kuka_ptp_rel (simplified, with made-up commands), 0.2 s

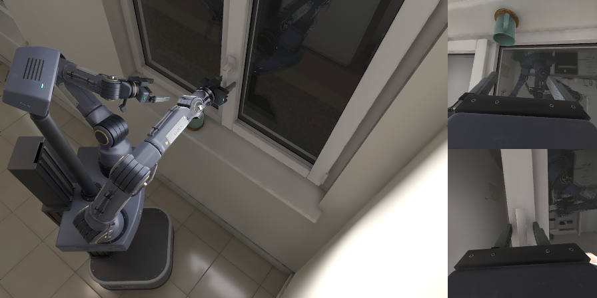R joints -39 41 17 69 -48 14 26, 537 275 1360, 61 75 -26, -78 63 0, 44. L joints -29 -46 7 138 -65 78 72, 257 338 1244, 67 49 -55, -60 80 -1, 109. Torso joints 590. Camera 453 -619 2298, 5 53 -84, 100 -3 5

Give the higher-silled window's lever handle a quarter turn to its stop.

R: PTP_REL {A1 0.13, A2 0.04, A3 0.22, A4 -0.08, A5 0.07, A6 0.23, A7 -0.22}
R: GRIP(4.3)
